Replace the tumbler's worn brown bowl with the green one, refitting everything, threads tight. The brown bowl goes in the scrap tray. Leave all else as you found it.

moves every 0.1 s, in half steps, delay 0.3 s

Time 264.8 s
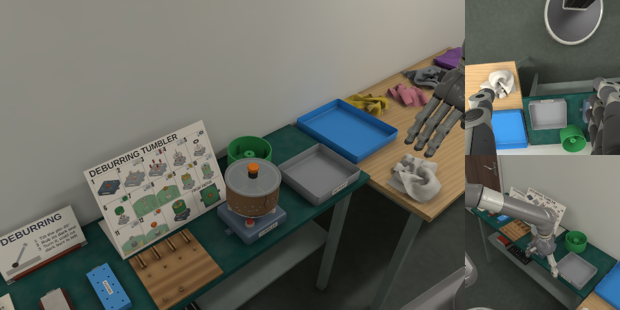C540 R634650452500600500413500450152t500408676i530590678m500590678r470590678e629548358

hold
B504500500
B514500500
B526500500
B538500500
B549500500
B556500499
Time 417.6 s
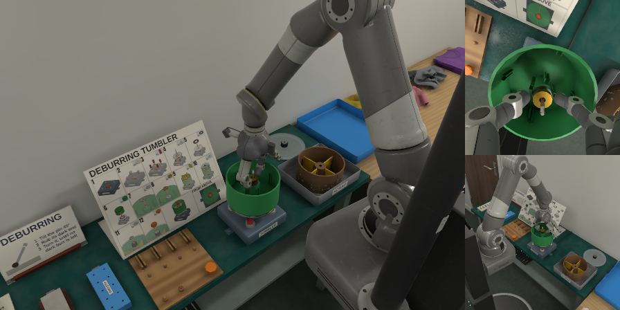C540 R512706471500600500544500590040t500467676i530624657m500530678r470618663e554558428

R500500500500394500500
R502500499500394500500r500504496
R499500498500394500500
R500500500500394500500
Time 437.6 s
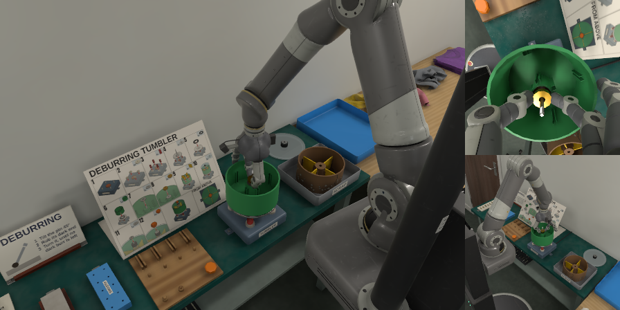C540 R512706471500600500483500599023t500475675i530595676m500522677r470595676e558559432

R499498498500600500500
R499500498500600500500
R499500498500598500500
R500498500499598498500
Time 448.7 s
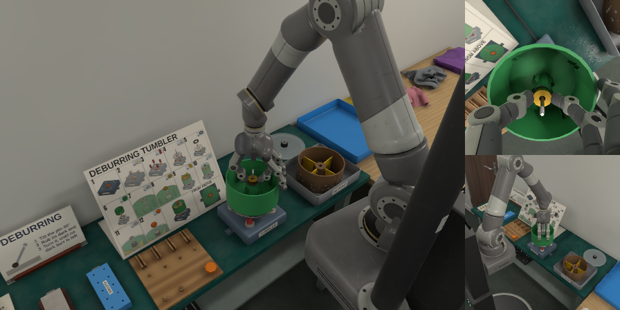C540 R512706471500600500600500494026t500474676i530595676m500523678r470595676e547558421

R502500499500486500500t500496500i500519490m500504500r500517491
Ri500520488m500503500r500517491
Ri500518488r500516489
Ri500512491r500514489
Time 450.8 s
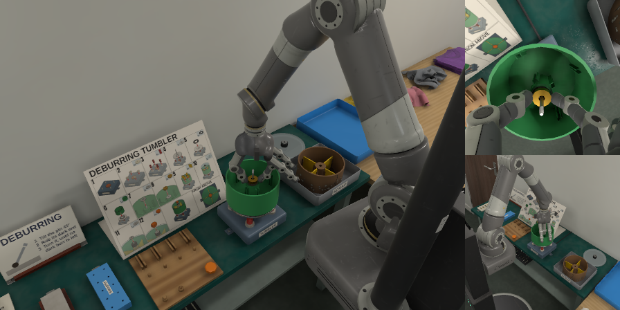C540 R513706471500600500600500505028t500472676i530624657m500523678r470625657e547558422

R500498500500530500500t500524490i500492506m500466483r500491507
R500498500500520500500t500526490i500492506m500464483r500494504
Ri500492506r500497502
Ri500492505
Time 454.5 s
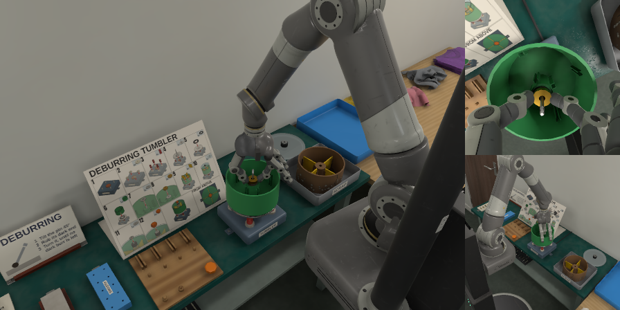C540 R512706471500600500599499513023t500475675i530609669m500521677r470609669e547558422

R503498501498516501500
R503498501500520500500i500496502r500495502e504498500
R502498499500522500500r500496502
R503498501501524502500
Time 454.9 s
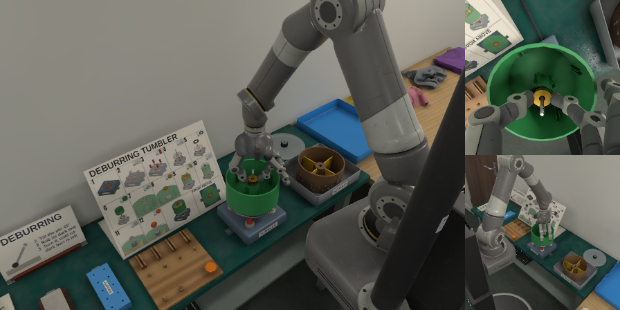C540 R512706471500600499600500509023t500475675i530600674m500521677r470600674e547558422

R503500501500526500500
R503500501500524500500i500499500
R503498501500520500500
R503498501500514500500
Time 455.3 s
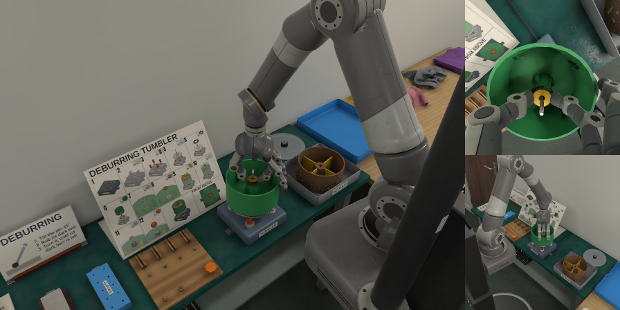C540 R513706470500600500600500493023t500475675i530597676m500521677r470595676e547558422

Rt500526489i500499500
hold
hold
Rt500513496m500480493
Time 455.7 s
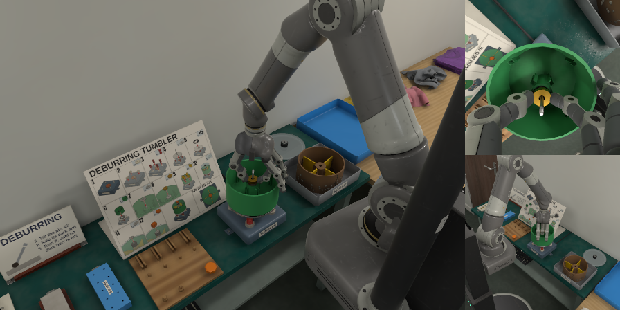C540 R512706470500600500599500483024t500475675i530596676m500521677r470595676e546558421

R503500501500502500500t500500501i500501500m500499500
Rt500499500m500501500
Rt500498500m500502500
R502500499t500497499m500503500
R502494499t500496499i500508496m500506500r500509496
R500474500t500495499i500517490m500506500r500518490
R500452500i500518489r500519489
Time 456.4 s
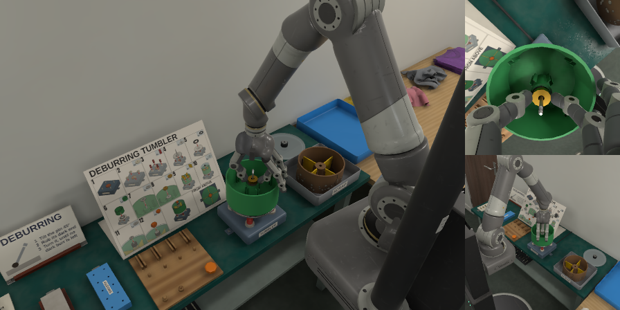C540 R513706470500600500598500483029t500471676i530596676m500523678r470595676e546558421

R500438500t500499500i500516489r500516489
R505434504i500513490r500513490
R528448516500498500500i500510492m500501500r500509492
R556468532499494498500r500506495
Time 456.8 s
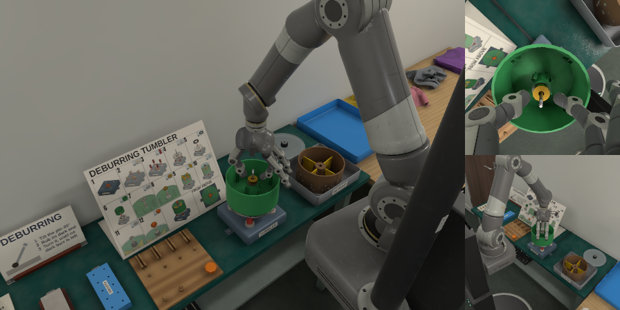C540 R513700470500600500598500482039t500467675i530610668m500529678r470610668e549556418

R580496545499486498500
R591518555499480498500
R594530556499472498500
R595536553501464497500
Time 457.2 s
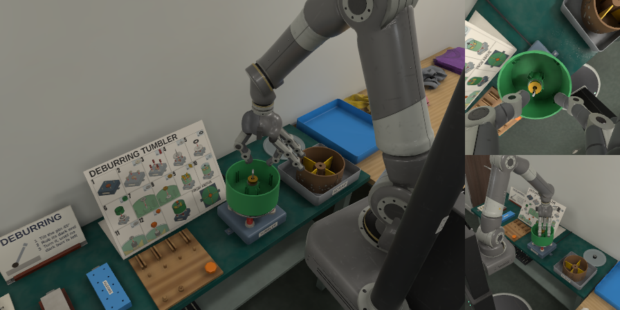C540 R519689474500600500599500484040t500467675i530623658m500530678r470623658e557552413

R595538553501456495500
R592540552501450495500
R592542552501446495500
R592546552504446495500
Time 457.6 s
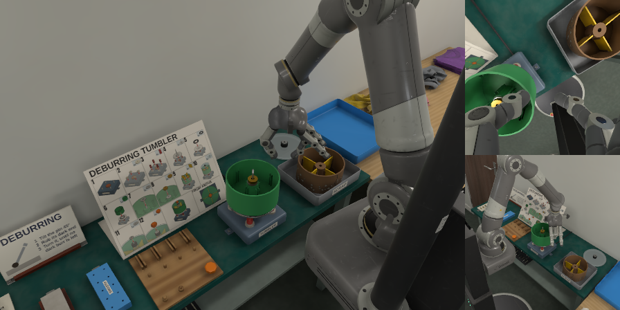C540 R540695486501600500600499506040t500467675i530624657m500530678r470624657e561553422

R591546551505452497500
R588548550502458496500e545530559
R588552550502466496500
R583554549503476498500
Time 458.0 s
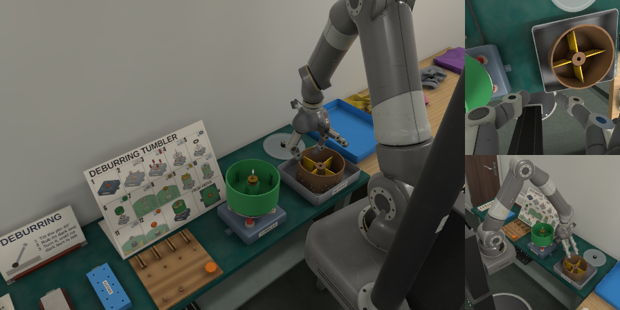C540 R561705498505600502589495545040t500467675i530624657m500530678r470624657e566559435

R563548535502484499500
R538540521502490499500
R518522510
R504506502
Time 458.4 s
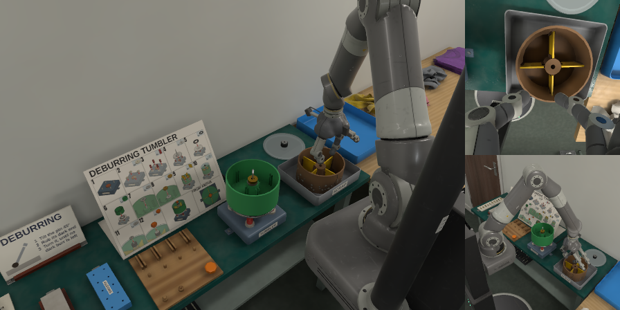C540 R580716509506600504574493567040t500467675i530624657m500530678r470624657e576566449

hold
hold
R500508500t500503500m500496500
R500516500t500511500m500489500
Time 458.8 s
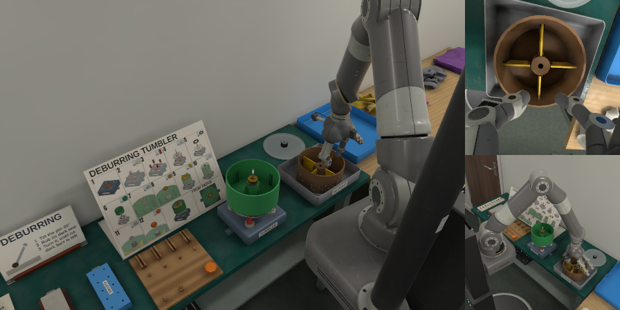C540 R586722512506600505571492570040t500467675i530624657m500531678r470624657e579571454

R499518498t500505499i500499501m500491498r500498501
R499516498t500501500i500501499m500499500r500501500
R499518498t500504501m500497501
R500520500t500503501i500501499
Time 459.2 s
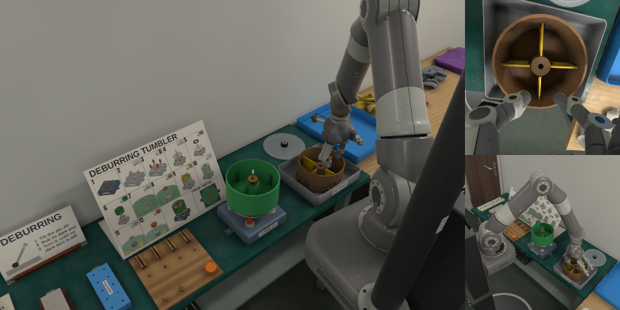C540 R586724512506600505571492570033t500470676i530624657m500527678r470624657e579572455

R500532500t500504500
R500542500t500506498i500499501m500491497r500499501
R500542500t500514495i500494505m500479491r500494505
R500534500t500501500i500501500m500501500r500501500
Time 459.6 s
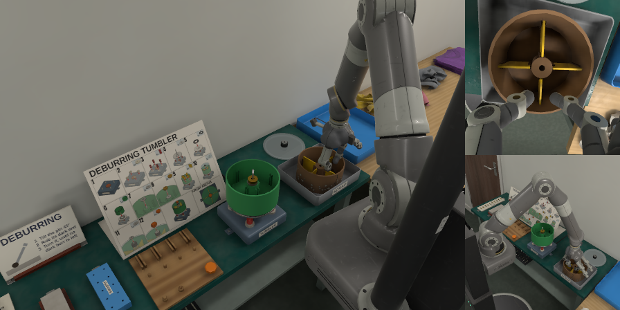C540 R586728512506600505571492570023t500475676i530625657m500521678r470624657e578574457

R502518499
Rm500513505
Rm500505502
Rt500499501
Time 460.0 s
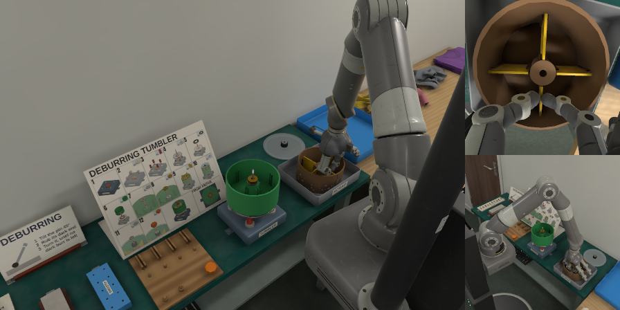C540 R586736512506600505571492570002t500483673i530622659m500509674r470622659e578580463

Rt500503501m500496500
Rt500504501m500494500
Rt500505500
Rt500506500m500494500
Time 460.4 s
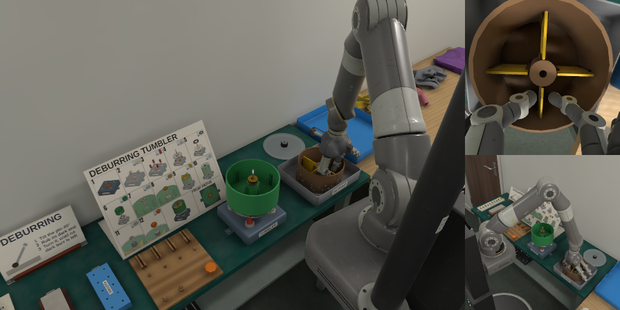C540 R586737512506600505571492570018t500478676i530625657m500520678r470625657e578580463

Rt500506500m500494500
Rt500505500m500494500
R500496500t500501500m500497500
R500478500t500507497i500497502m500489495r500498502
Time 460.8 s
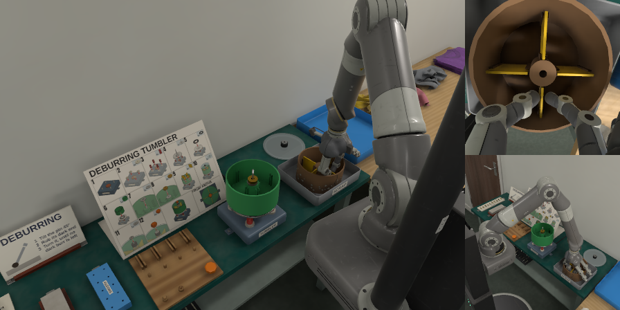C540 R586737512506600505571492570006t500484676i530625657m500513678r470625657e578580463

R500456500t500517491i500493506m500475486r500493506
R499440498t500525486i500493506m500464477
R500434500i500492506r500492506
R500434500t500524487i500492506m500464477r500492506
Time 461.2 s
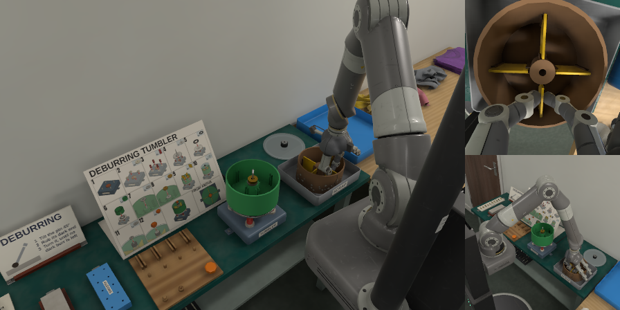C540 R586734512506600505571492570000t500486676i530623658m500509678r470624658e578579462

R499436498i500492506m500464478r500492506
R491430493i500492505r500492505
R477426486i500492505r500492505
R453426468i500492505r500492505
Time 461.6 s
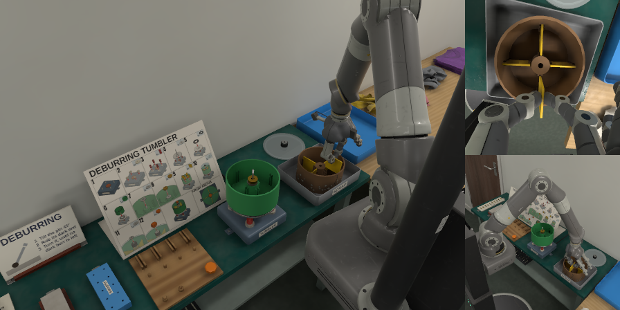C540 R586719512506600506571492570000t500488675i530614666m500508677r470614666e578570453

R430428449i500492505r500492505
R416436438500502500500i500492504r500493504
R412446434498504501500
R409456433497504499500
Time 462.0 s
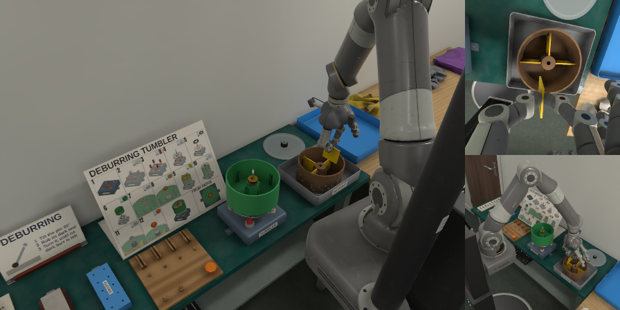C540 R578703507506600506571492570000t500488675i530604672m500508677r470604672e576560440

R406460433497504499500i500497501r500498500
R402466430497506499500
R404470429497506499500i500498501r500498501
R405474431498504501500r500497501
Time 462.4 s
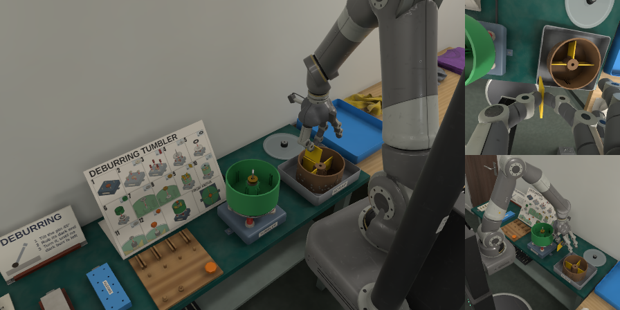C540 R558691492506600506573492568000t500488675i530597675m500508677r470599675e571552423

R403478432498504501500
R405488431
R413500436498502501500
R437514454
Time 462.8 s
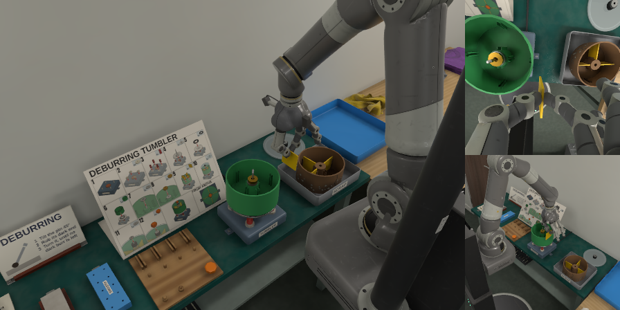C540 R537684476507600505575492565000t500488675i530595676m500508677r470595676e569548411

R463524473
R485518490498500501500
hold
hold
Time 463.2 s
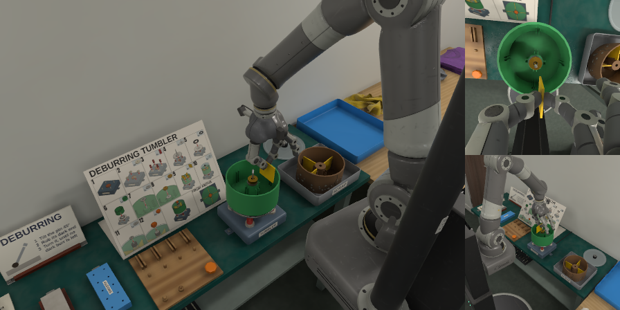C540 R520685464507600505576492564000t500488675i530595676m500508677r470594676e565548408

hold
R496504498501504497500
R493508497500510493500e488504512
R496514498e489506516
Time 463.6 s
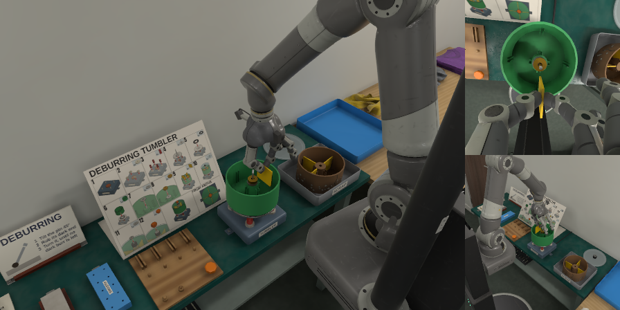C540 R519687463507600504577492564000t500488675i530595676m500508677r470594676e564549409

R500520500
R503524498
R502526496
R501528497
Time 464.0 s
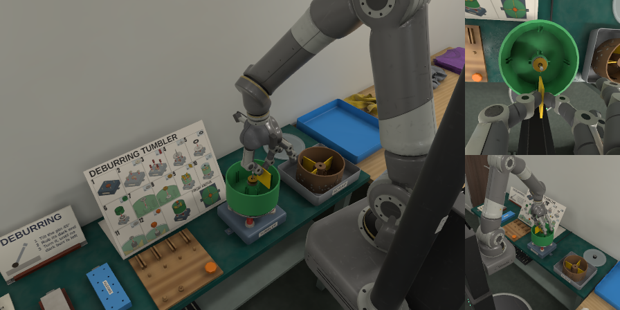C540 R518689462510599504579490560000t500488675i530595676m500508677r470594676e562550411

R503530498
R502532499
R500536500
R499544503
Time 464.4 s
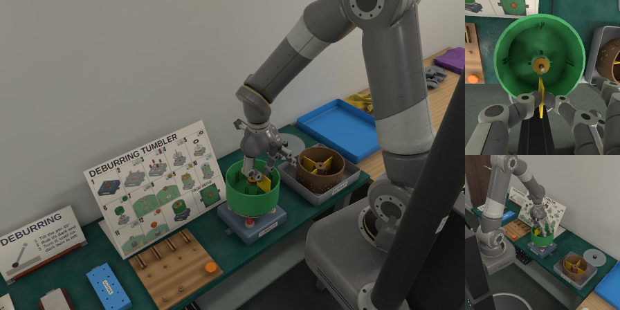C540 R519696462510599504579490560000t500488675i530595676m500508677r470594676e559551414

R499550503
R498544501
R500532500502500499500
R500518500
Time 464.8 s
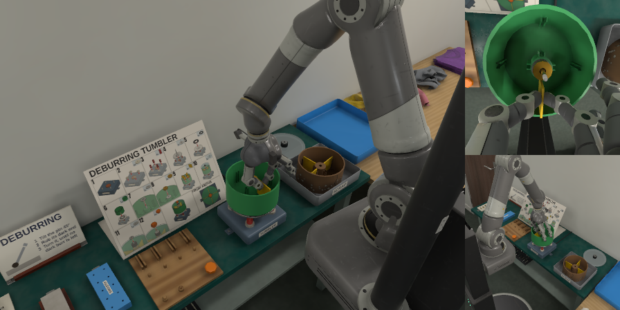C540 R519705462510599504579490560000t500488675i530595676m500508677r470594676e554555419

R499510498
R500506500
hold
hold
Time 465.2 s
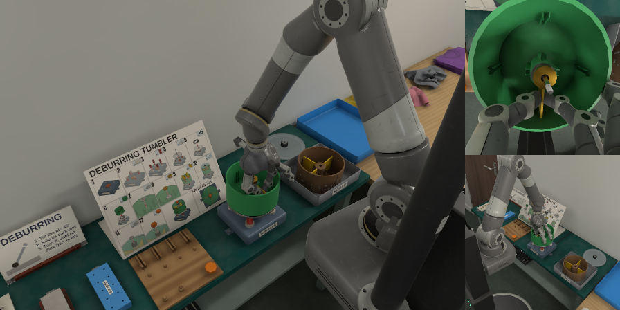C540 R519711462511599505579489560000t500488675i530598674m500508677r470594676e548558422

Rt500518491i500497502m500472484
Rt500506498i500499501m500490496
Rt500499500i500499500m500501500
Rt500498500m500502500
Rt500497500m500503500
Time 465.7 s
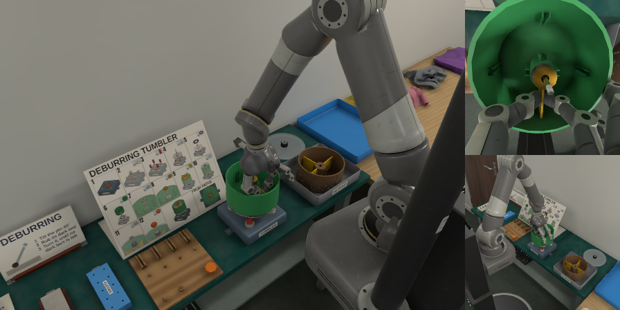C540 R519711462511599505579488560000t500488675i530600674m500508677r470594676e548558422

Rt500496500i500499501m500503500
Rt500492500i500507496m500508500r500514493
Ri500514492r500520489
Rt500496500i500523484
